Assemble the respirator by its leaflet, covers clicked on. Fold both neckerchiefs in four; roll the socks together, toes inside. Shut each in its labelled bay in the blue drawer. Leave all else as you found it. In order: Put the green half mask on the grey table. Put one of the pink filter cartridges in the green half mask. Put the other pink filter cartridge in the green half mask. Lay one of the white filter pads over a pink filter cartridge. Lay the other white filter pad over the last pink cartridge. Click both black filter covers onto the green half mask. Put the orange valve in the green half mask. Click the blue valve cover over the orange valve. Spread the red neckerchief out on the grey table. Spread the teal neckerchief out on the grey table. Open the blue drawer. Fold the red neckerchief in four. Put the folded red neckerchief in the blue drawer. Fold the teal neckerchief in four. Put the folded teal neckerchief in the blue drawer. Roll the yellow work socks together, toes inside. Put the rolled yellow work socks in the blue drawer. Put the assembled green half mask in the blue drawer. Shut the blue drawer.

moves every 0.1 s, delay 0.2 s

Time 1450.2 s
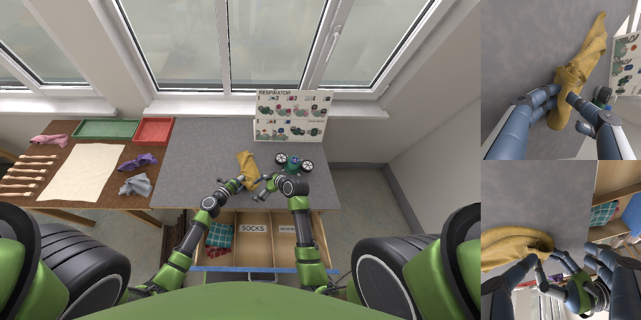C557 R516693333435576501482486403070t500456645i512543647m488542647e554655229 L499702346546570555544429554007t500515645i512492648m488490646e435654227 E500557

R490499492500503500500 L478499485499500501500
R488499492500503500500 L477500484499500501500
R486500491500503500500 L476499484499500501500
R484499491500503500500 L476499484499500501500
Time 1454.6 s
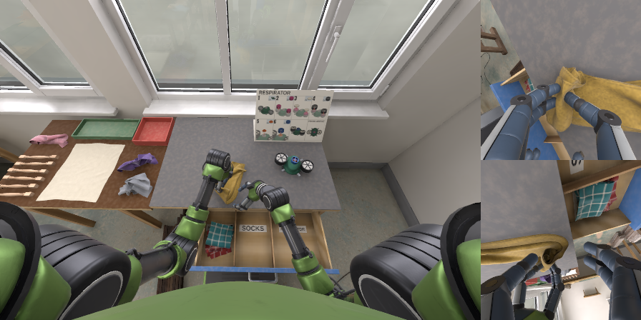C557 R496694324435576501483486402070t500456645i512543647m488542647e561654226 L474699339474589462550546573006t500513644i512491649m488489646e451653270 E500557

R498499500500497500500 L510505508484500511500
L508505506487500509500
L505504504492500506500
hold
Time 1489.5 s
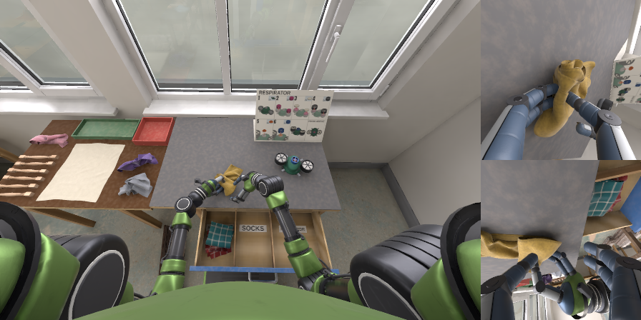C557 R492694332435576493494486401070t500456646i512543647m488543647e556656237 L474703345543573553546432557010t500514645i512488648m488485646e443653222 E500557

R504498499 L493492487488499510500
R504498499 L492492487486498511500
R503498500 L492492487484498512500
R503498500 L493492489483498513500
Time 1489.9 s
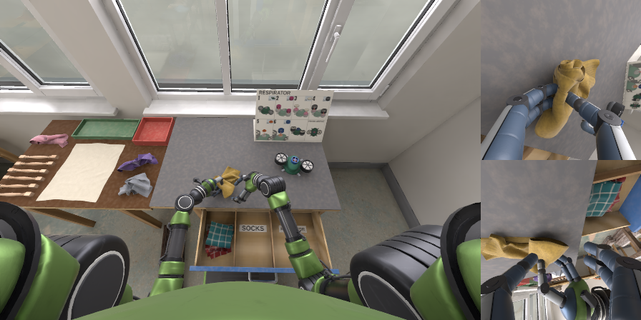C557 R493693332435575493494486401070t500456646i512543647m488543647e556656237 L471700341532585541553448567010t500513644i512488648m488485646e442653220 E500557

R503498500 L495493492482498514500t500485494
R503498500 L497493494482497515500
R503499500 L498493497481496515500
R502499500 L500492501480496515500
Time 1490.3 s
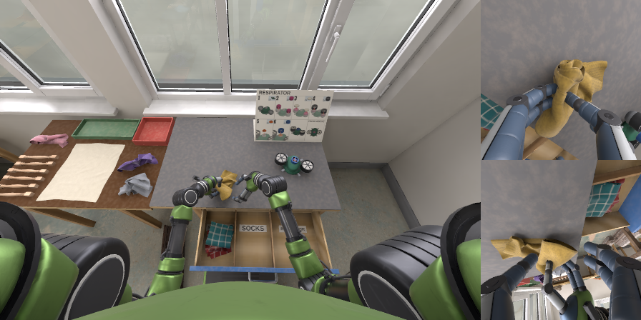C557 R494693332435576493494486401070t500456646i512543647m488543647e556656237 L469699338519595525557468576009t500512644i512487648m488485646e441654224 E500557

R502499501 L502493506479496515500
R502498501 L504493510479496515500
R502498502 L506495513479497514500
R501498502 L507496515480497514500
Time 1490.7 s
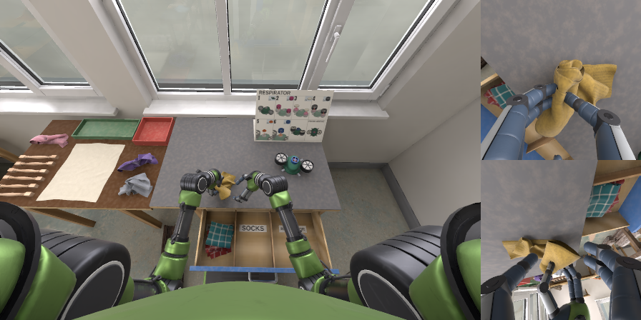C557 R495693333435575493494486401070t500456646i512543647m488543647e556656237 L469697339501600503557497582009t500512644i512487648m488484646e441656240 E500557

R501499502 L508497517480498513500
R500499502 L509498518481498513500
R500499502 L509499519481498512500
R500499503 L509500519482498511500
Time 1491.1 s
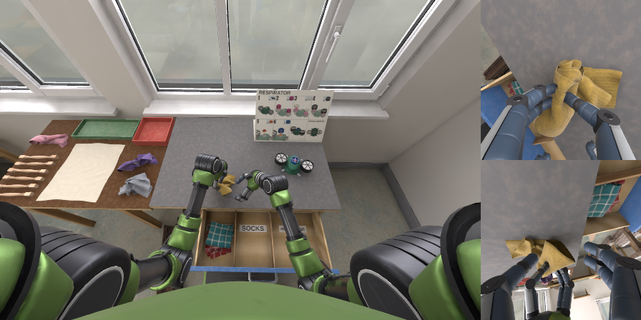C557 R495692333435575493494486401070t500456646i512543647m488543647e556656237 L472696344484596476552528581009t500512644i512487648m488484646e446656260 E500557

R500499503 L509500519483498511500
R500499503 L509501518483498511500
R500499503 L509503517483498511500
R500499503 L508504516483498510500
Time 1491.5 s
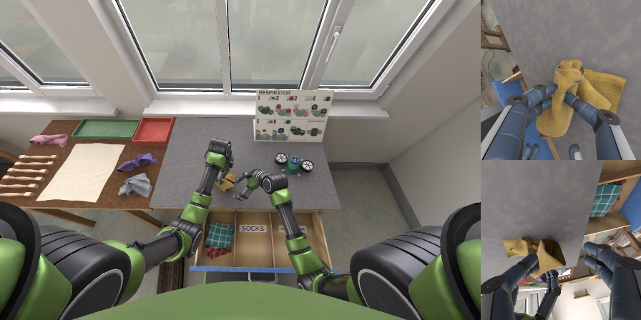C557 R495692335435575493494486401070t500456646i512543647m488543647e555656238 L474696350474587459546548575009t500511644i512487648m488484646e453650278 E500557

R499499504 L506505514484499509500
R499499504 L505505511487500508500
R499499504 L504505507489500507500
L503503504
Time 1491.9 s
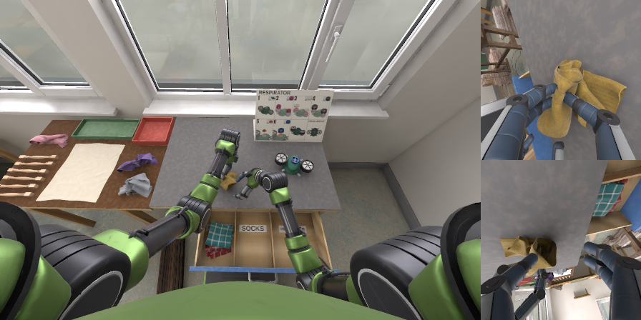C557 R498692333435575493495486401070t500456646i512543647m488543647e558657238 L479698352466574442537567564008t500511644i512487648m488484646e462643291 E500557

hold
hold
hold
hold
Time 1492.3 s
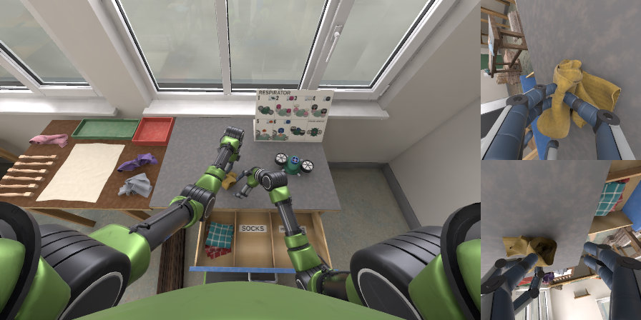C557 R497692334435575493495486401070t500456646i512543647m488543647e558657238 L479699353464570438535572560008t500511644i512487648m488484646e464639295 E500557

hold
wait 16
R493498501
R487496502500499499500
R480496503
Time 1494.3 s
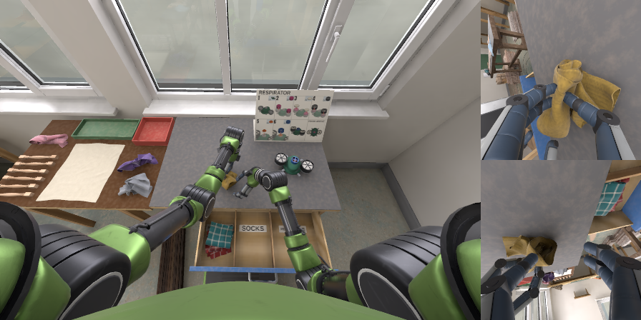C557 R497692334435575493495486401070t500456646i512543647m488543647e558657239 L479699353464570438535572561008t500511644i512487648m488484646e464639296 E500557

R477498503
R478502504
R481506503
R487510502
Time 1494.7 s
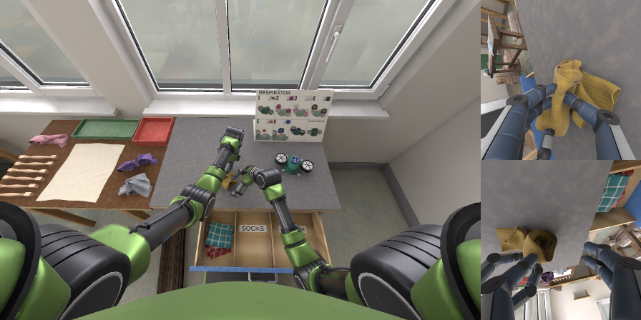C557 R490692336436576492496486401070t500456646i512543647m488543647e557657243 L479699353464570438535572561008t500511644i512487648m488485646e464639296 E500557

R491512501
R495509500
R497505500
hold
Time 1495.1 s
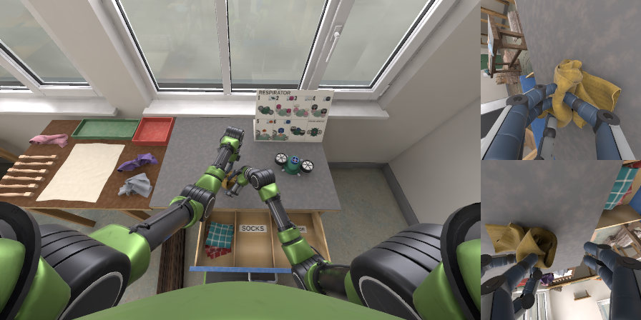C557 R487695336436576492495486401069t500456646i512543647m488543647e556657244 L479699353464570438535572561008t500511644i512487648m488485646e464639295 E500557

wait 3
R500500499
hold
R499502499500499500500
R499504499
R499506500
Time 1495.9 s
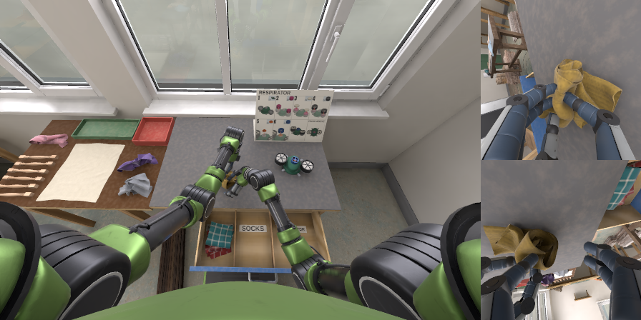C557 R486696337436576492495486401069t500456646i512543647m488543647e556657244 L479699353464570438535572561008t500511644i512487648m488485646e464639295 E500557

R499507500
R499507499t500499500
R499507499
R499507499
